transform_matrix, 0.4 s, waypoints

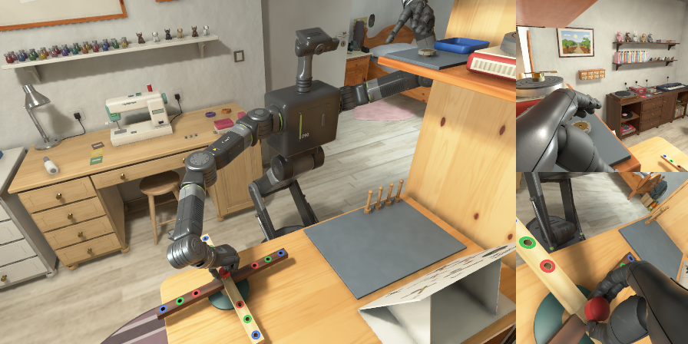R 385 -564 101, 0 0 -100, -29 96 0, 26, tips 16 25 124, 24 66 126, 6 65 125, -10 43 56, -22 42 51. L 333 113 680, 14 -74 -65, -88 21 -43, 96, tips 15 12 123, 21 -106 124, 4 -106 125, -13 -107 122, -28 -104 102. Base. Camera 968 -710 848, -75 37 -55, 48 88 -7
right matrix: -0.958 -0.287 -0.002 0.385 -0.287 0.958 0.003 -0.564 0.001 0.003 -1.000 0.101; gripper: 0.026; thumb: 0.016 0.025 0.124; index: 0.024 0.066 0.126; middle: 0.006 0.065 0.125; ring: -0.010 0.043 0.056; little: -0.022 0.042 0.051
left matrix: -0.453 -0.880 0.144 0.333 -0.637 0.206 -0.743 0.113 0.624 -0.429 -0.653 0.680; gripper: 0.096; thumb: 0.015 0.012 0.123; index: 0.021 -0.106 0.124; middle: 0.004 -0.106 0.125; ring: -0.013 -0.107 0.122; little: -0.028 -0.104 0.102
base: 0.000 0.000 0.000

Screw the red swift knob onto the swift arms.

right matrix: -0.958 -0.287 -0.004 0.386 -0.287 0.958 0.001 -0.562 0.003 0.002 -1.000 0.098; gripper: 0.011; thumb: 0.017 0.043 0.119; index: 0.023 0.056 0.123; middle: 0.006 0.058 0.123; little: -0.021 0.041 0.051
left matrix: -0.454 -0.879 0.144 0.333 -0.636 0.206 -0.744 0.113 0.625 -0.429 -0.652 0.680
